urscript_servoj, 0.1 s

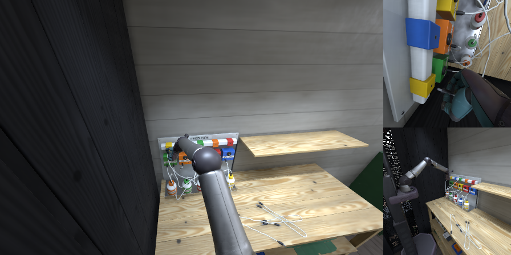R joints -9 57 2 56 31 40 108, 794 227 402, 53 80 -29, 1 -34 -94, 1, tips 17 35 106, 18 57 108, 6 45 63, -10 42 56, -22 41 51. Torso joints 917. Base. Camera 35 143 1011, 87 -11 -47, -13 -99 0
servoj([-0.1609, 0.9979, 0.0304, 0.9698, 0.5397, 0.6897, 1.8771])
rq_move(253)
set_thumb([0.017, 0.035, 0.106])
set_index([0.018, 0.057, 0.108])
set_middle([0.006, 0.045, 0.063])
set_ring([-0.010, 0.042, 0.056])
set_little([-0.022, 0.041, 0.051])
set_torso([0.917])
set_base([0.000, 0.000, 0.0000])

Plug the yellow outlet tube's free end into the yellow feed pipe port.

servoj([-0.1580, 0.9958, 0.0311, 0.9713, 0.5402, 0.6912, 1.8751])
rq_move(255)
set_thumb([0.020, 0.055, 0.093])
set_index([0.023, 0.037, 0.093])
set_ring([-0.010, 0.041, 0.057])
set_little([-0.021, 0.041, 0.051])
set_base([0.000, 0.000, 0.0001])
